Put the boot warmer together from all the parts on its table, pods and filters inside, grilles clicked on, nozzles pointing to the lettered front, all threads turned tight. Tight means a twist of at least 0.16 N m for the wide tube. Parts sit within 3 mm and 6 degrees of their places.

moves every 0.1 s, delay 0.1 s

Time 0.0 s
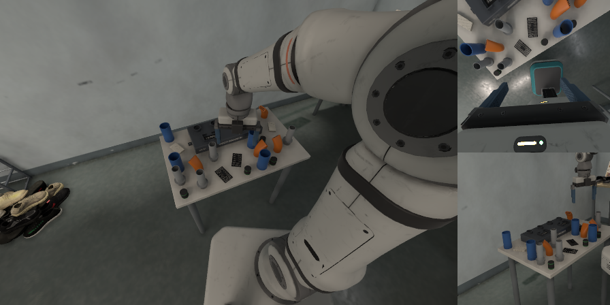C552 R512614349501600500600499493110e540514272

hold
B504500502
B513500507
B523500515
B533501525
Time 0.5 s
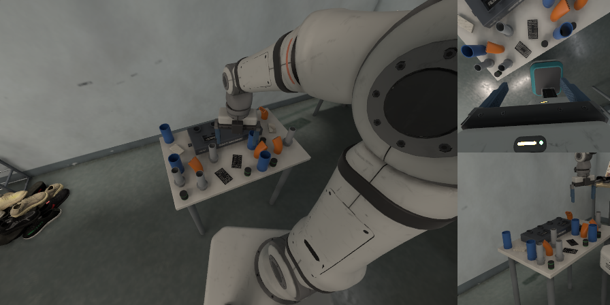C552 R512614349501600500600499493110e540514271

B540501532
B543501535
R499500500 B541502535
B535502533
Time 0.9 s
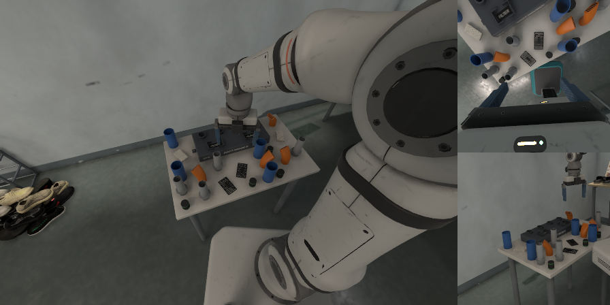C552 R512614349501600500600499493110e540514269

B525502525
B514503514
R501499499
hold
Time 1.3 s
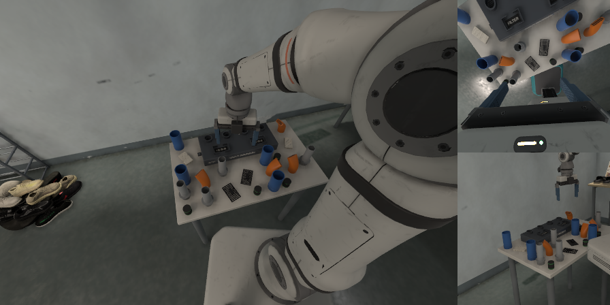C552 R512614349501600499600499493110e539514271

hold
hold
hold
hold
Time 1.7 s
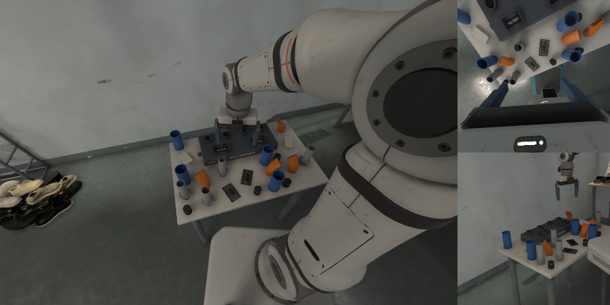C552 R512614349501600500600499493110e540514272

R500501500 B500500500
R500506500e500507500
R500514500e500515500
R500518499e500519499
R500516500e500517499
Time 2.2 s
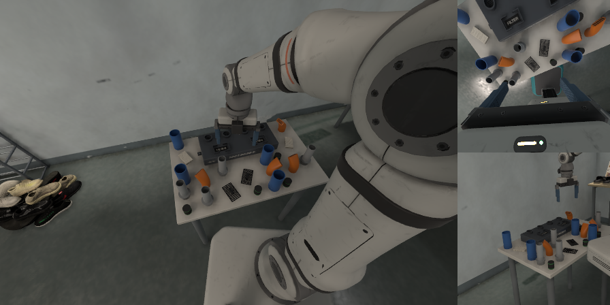C552 R512614349501600500600499493110e540514272

R500509500e500510500
hold
hold
hold
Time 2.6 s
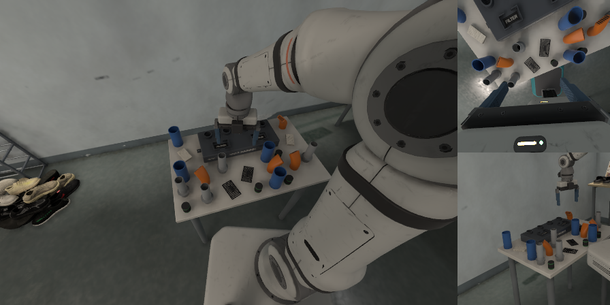C552 R512614349501600500600499493110e540514272

hold
R511516497500488500460
R522534493500474500460
R529549491500466500460
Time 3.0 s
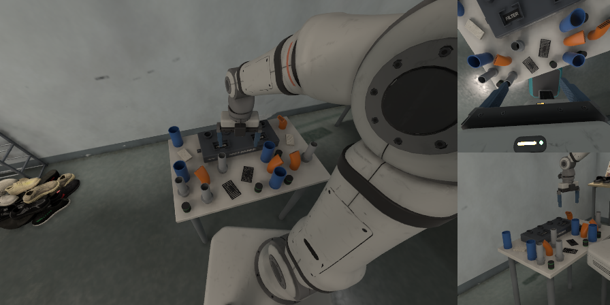C552 R515619348501600500600499505105e540514272

R530556491501462500460
R530559491501460500461
R530560490501460500500
R530560491500460500500
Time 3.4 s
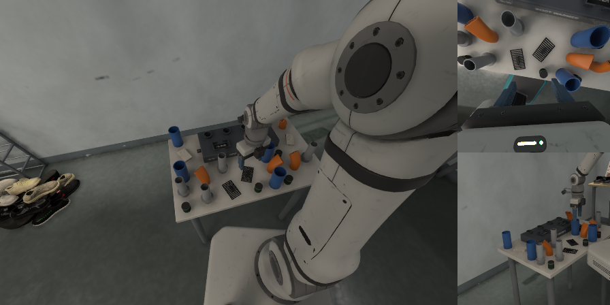C552 R527643344500600500582500558069e539515281

R528559491500461499500
R523553493501465499500
R517543494501472499500
R509525496501484499500
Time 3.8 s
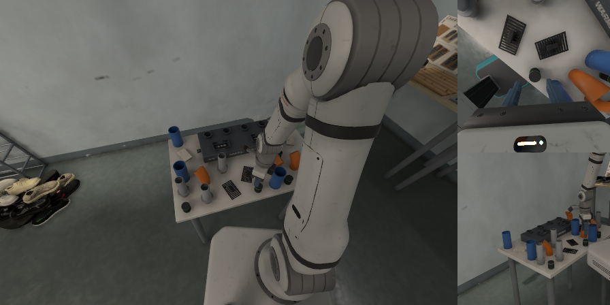C552 R538666341500600500540501592052e540522302

R503509499500494500500
hold
hold
R499515501
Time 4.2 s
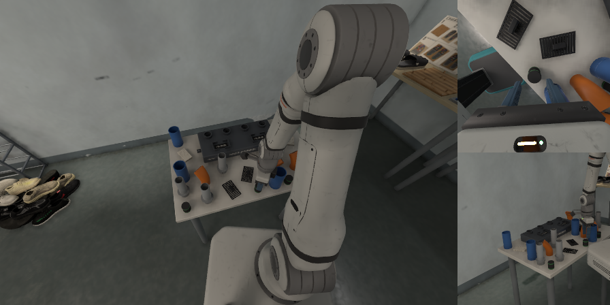C552 R539671340500600500531501595052e541525309

R499530502501500499500
R499532502
R499523501
R500511499
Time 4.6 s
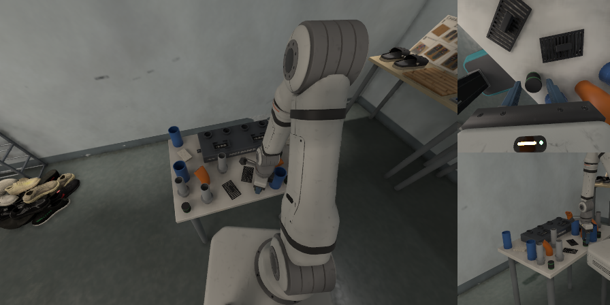C552 R539681341501600500531500595052e540531319

hold
hold
R500500500500500500472
hold
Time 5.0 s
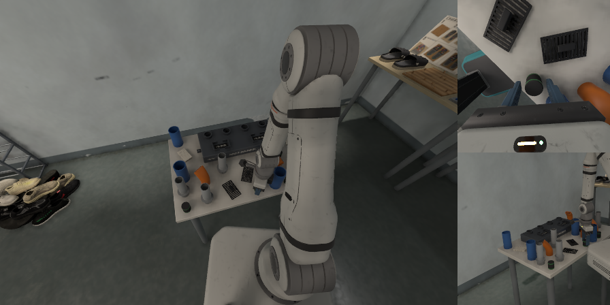C552 R539683341500600500531499595052e539534323

hold
hold
hold
hold
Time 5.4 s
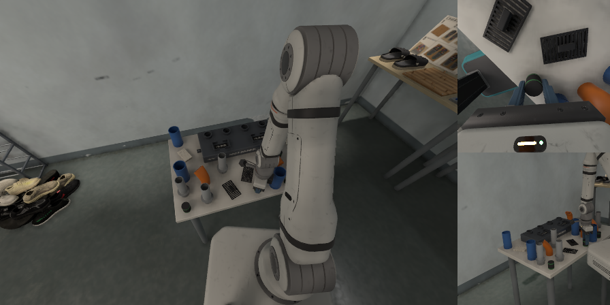C552 R539683341500600500531500595034e539534323

R500498500
R500493500
R500486500
R500479500
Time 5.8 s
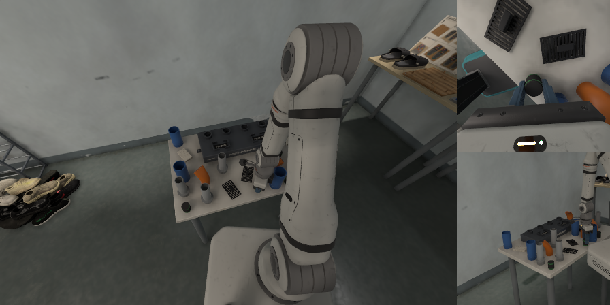C552 R539681341500600500531500595034e539533321

R500474500
R500475500
R500479500
R500488500
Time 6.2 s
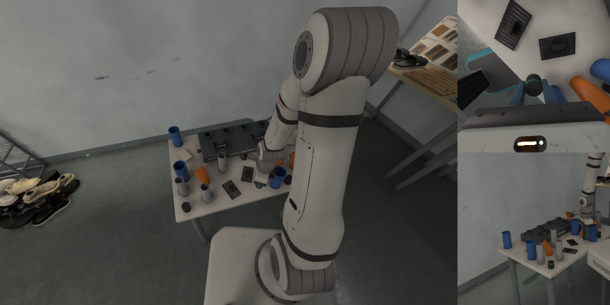C552 R539671341501600500531499595034e540526311

hold
hold
hold
R494482507500506501500
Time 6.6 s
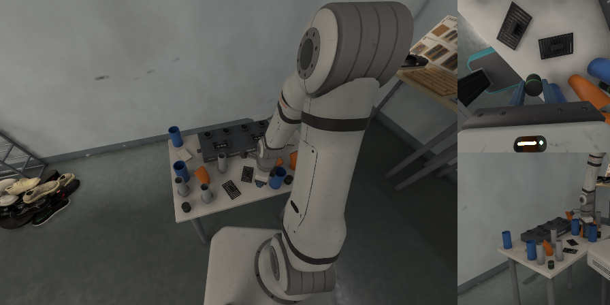C552 R539669341501600500531500595034e540524307

R487466516500511501500
R475464528500515500500
R465473540500517500500
R459482547499517501500
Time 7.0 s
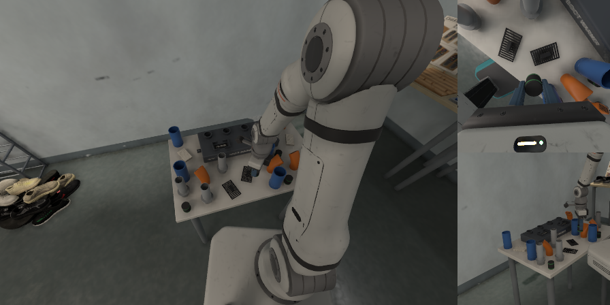C552 R531657350501600501547499588034e538521300

R458489548499517501500
R457494549500518501500
R456497550501518501500
R457499550501518501500
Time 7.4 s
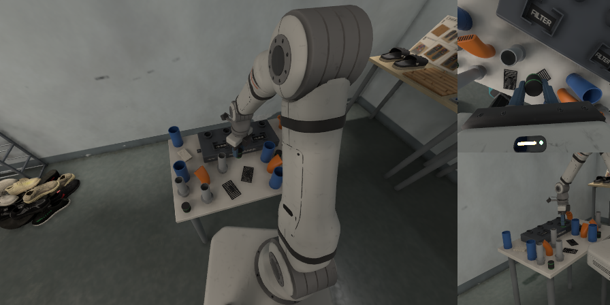C552 R514653371500600499569500573034e531526308

R457500550500518501500
R457501550500518501500
R457503550500517500500
R458505549501517500500
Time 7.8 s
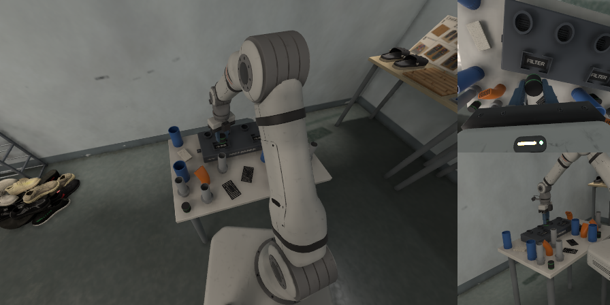C552 R495652392500600499585500552034e522536322

R459509548501517501500
R467515539501515501500
R476520528500512501500
R487514515501507500500
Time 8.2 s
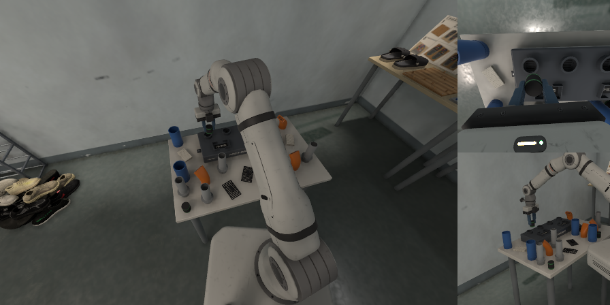C552 R480657410500600500595500531034e512552335

R496505505501503500500
hold
hold
hold
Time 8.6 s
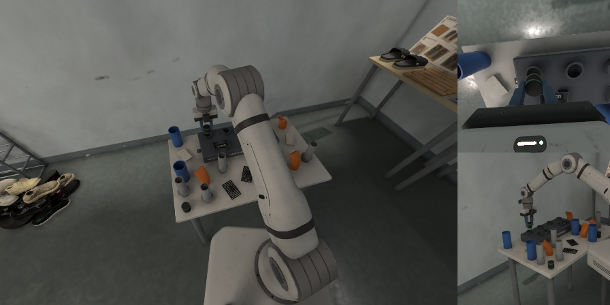C552 R478659413500600500596500526034e510557338

hold
R500501501
R500503502
R499504503499500499500
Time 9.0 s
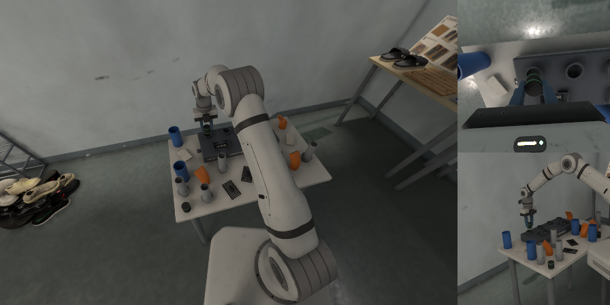C552 R478660413500600500596500526034e510558338

R499504503
R499505502500500499500
R500505501
R500504500
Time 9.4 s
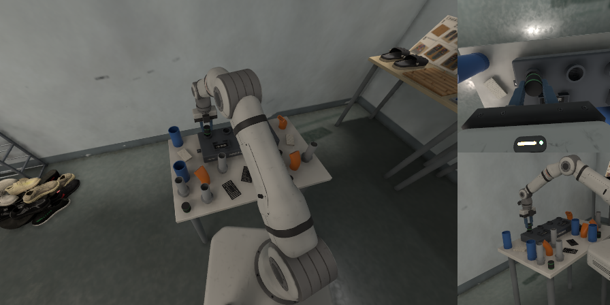C552 R477662414501600500596499526034e509560339

R500504500
R500504500
R500505500
R500505500
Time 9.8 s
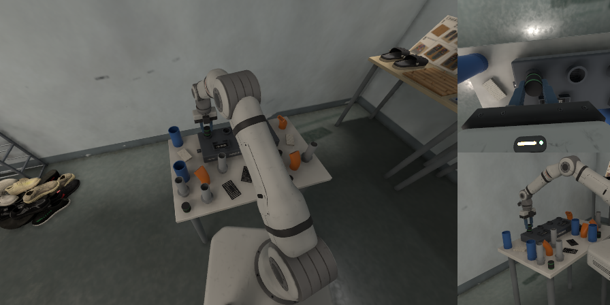C552 R477664415501600500596499526034e509561340

R500505499
R500505499
R500505500
R500505500
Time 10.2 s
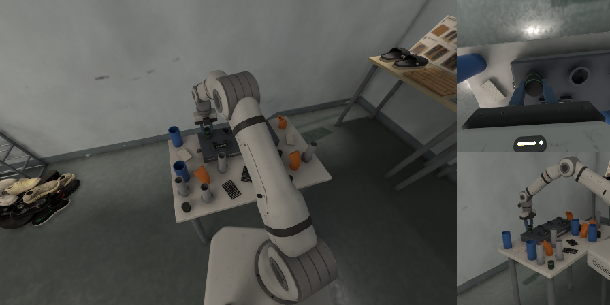C552 R477666414502600500596499526034e508562341

R501505500
R501505500
R500505500
R500504500
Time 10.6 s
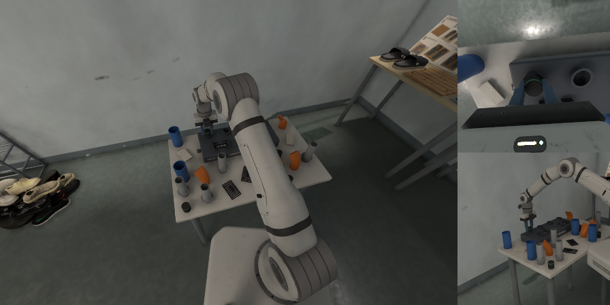C552 R477669415501600500596499526034e508563341

hold
R500502500500500500513
hold
hold
hold
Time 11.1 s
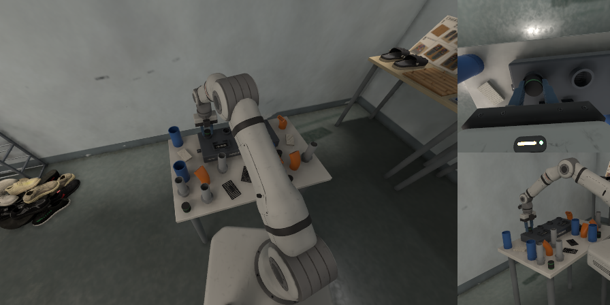C552 R477669415501600500596499526039e508564342

hold
R500500499
hold
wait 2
R500482500
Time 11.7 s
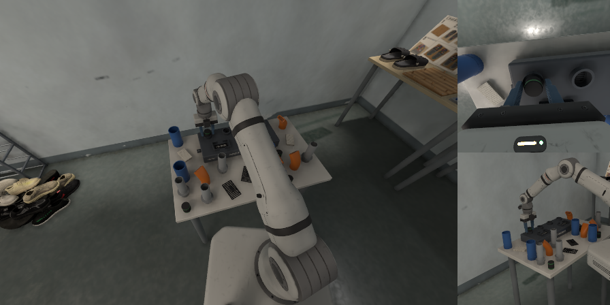C552 R478669414501600500596499526046e508564342

R499463497500499500506
R497451486
R495455472499499500500
R492468457
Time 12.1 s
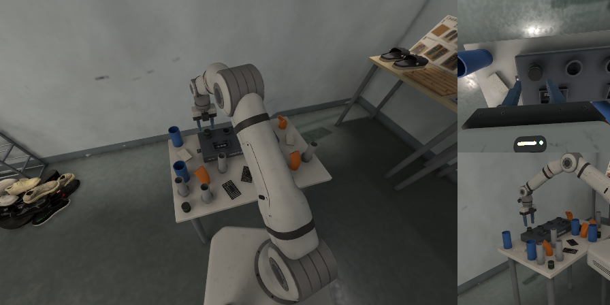C552 R477654410501600500596499527052e509556337

R490483444500498500500
R490494438500498501500
R490499437
R490502437499499500500
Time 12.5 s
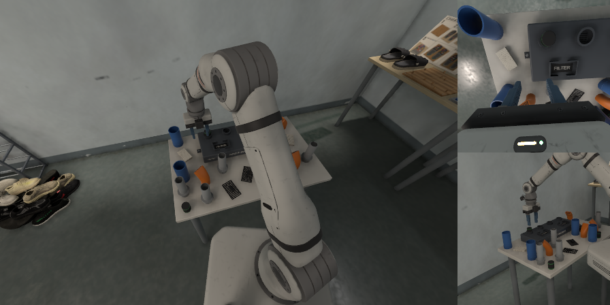C552 R473648387500600500596500529052e510540322

R489502437
R489502437499498500500
R489502437
R489502437499499500500
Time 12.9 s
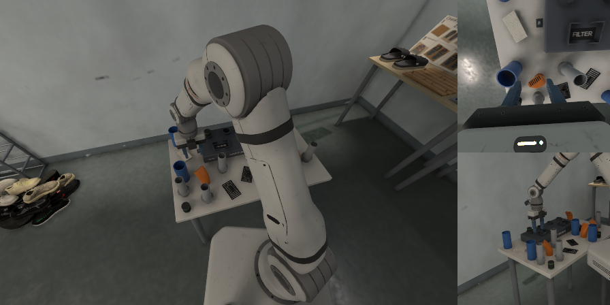C552 R468649360501600500595500532052e510531307

R490502437499499500500
R490506438499498500500
R490513440
R491528450499498500500
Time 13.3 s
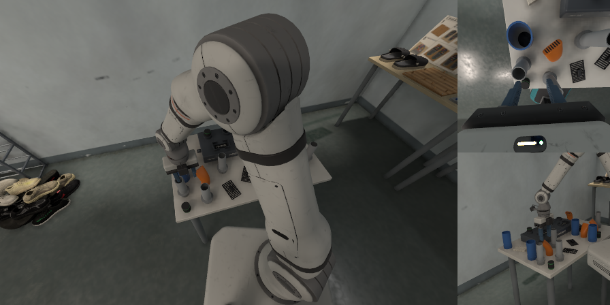C552 R463651334501600500594499534052e509525294

R494541462
R496544479
R498537491
R500521498500499501500
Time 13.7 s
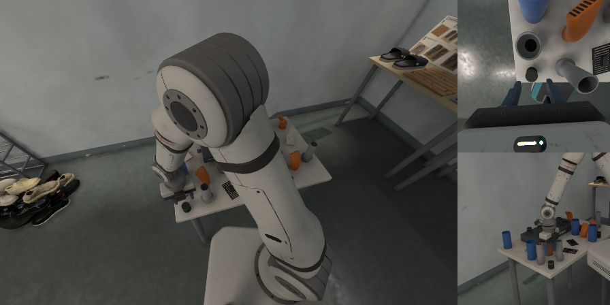C552 R461668320501600499594499535052e500528292

R501508499
hold
hold
R497514499
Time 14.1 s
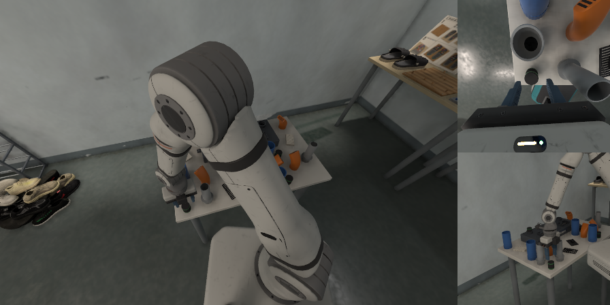C552 R461671320500600499593500536052e496531295

R496528498
R497530499
R499522500
R500511500
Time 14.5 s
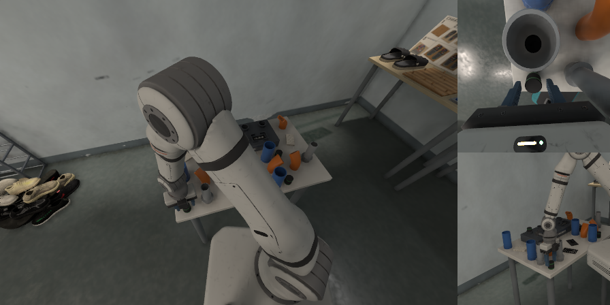C552 R460681319500600499593500536052e490537298

hold
hold
R501499500500500500472
hold
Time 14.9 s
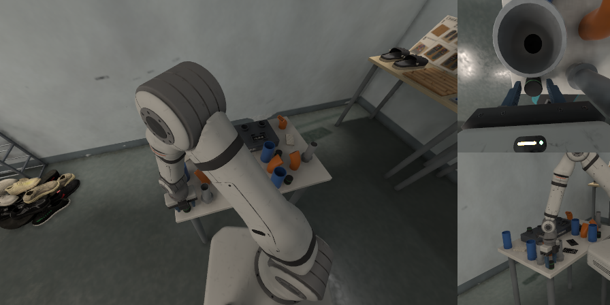C552 R459683319500600499593500536052e488539300

hold
hold
hold
hold
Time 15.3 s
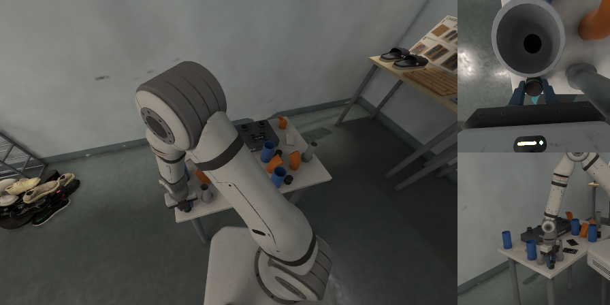C552 R460683319500600499593500536034e488539300

R500499500
R500493500
R500486500
R500479500
R500475499
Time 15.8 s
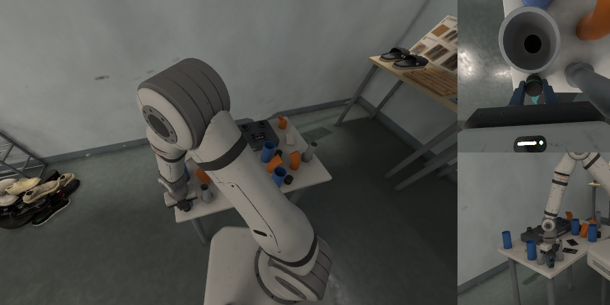C552 R460680319500600499593500536033e490537298

R500475500
R500479500
R500487500
hold
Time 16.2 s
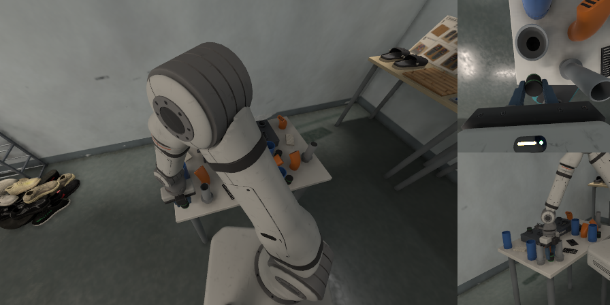C552 R460670319500600499593500536033e496531294

hold
hold
R500481502500501500500
R502461506
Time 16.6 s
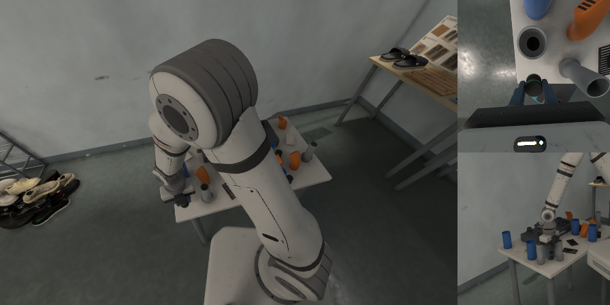C552 R460669319500600499593500536033e497530293

R507449516500501500500
R511450528
R516460542500501499500
R521473552500502499500
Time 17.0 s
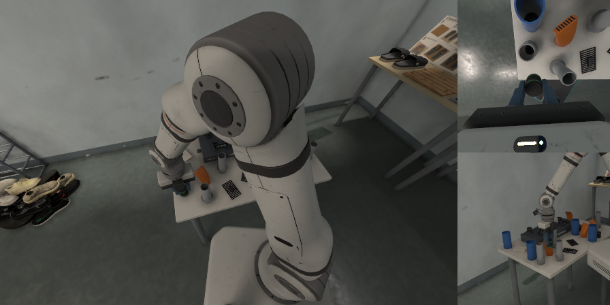C552 R462650326500600499594500534033e510522288

R523488559
R524499561501501500500
R525507561501501500500
R525511560
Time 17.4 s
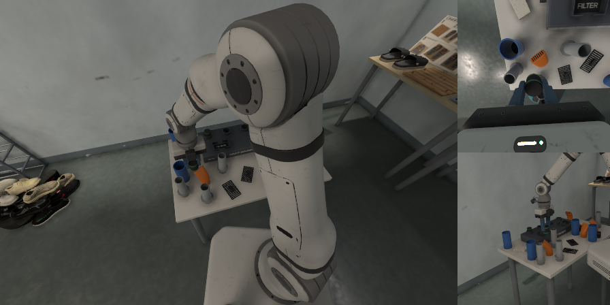C552 R472643349500600499595500532033e515523296

R525514560501502499500
R524515560
R524515559501501500500
R525515560501501500500
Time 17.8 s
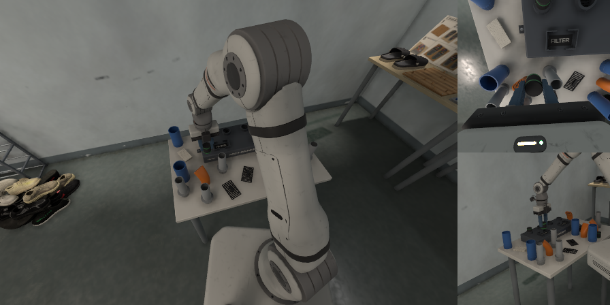C552 R483648374501600499595500530033e516531312

R525515560501502500500
R524516559
R523517559
R523518557501501500500
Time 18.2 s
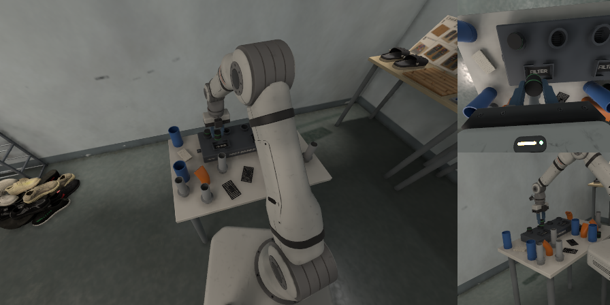C552 R493654399500600499596500528033e519542328

R520520549
R515519538501501500500
R508513521
hold
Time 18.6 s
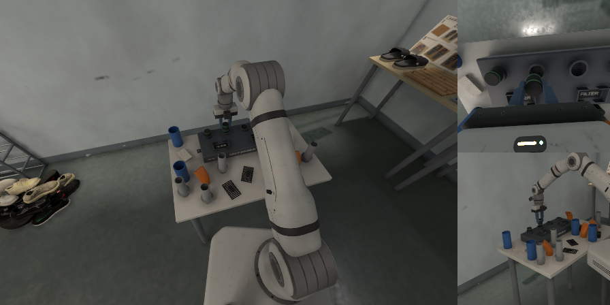C552 R502661420500600499596500527033e522557342

R500501500
hold
hold
hold
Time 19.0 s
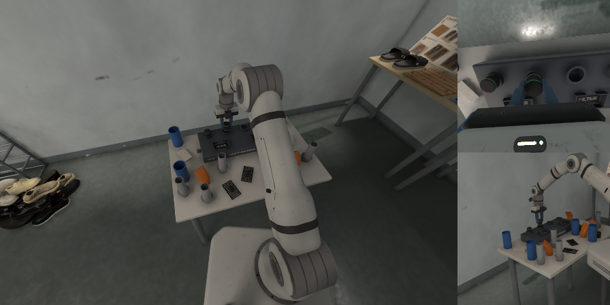C552 R503662422500600500596500527033e522559343

R500500500
R500503500499500500500
R500505499
R500505499
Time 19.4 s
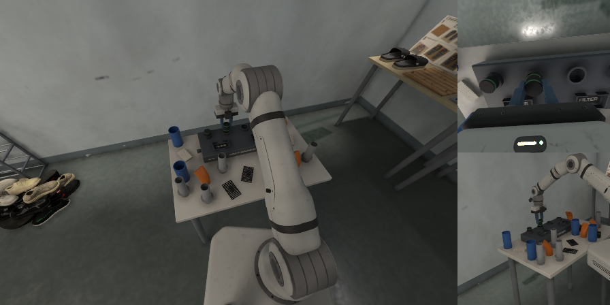C552 R503663422500600499596500527033e522560344

R500504500
R500505500
R500506500
R500505500
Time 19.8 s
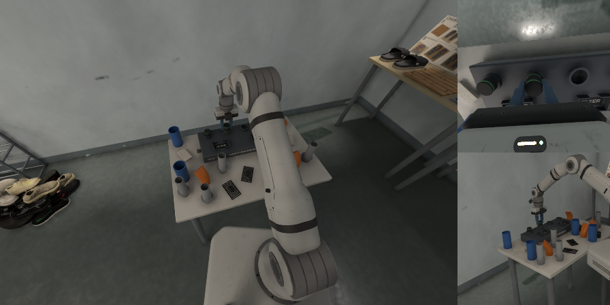C552 R503666422500600499596500527033e522561344

R500505500
R500505500
R500506500
R500505500
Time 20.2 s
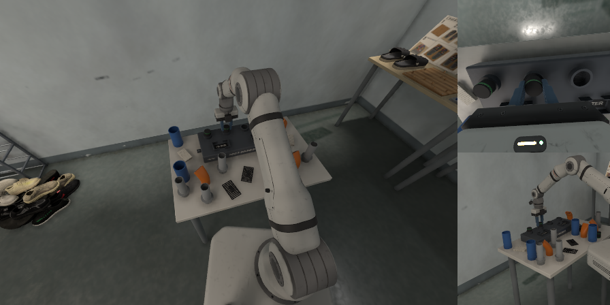C552 R503668422500600499596500527033e522562345

R500504500
hold
R500502500500500500513
hold
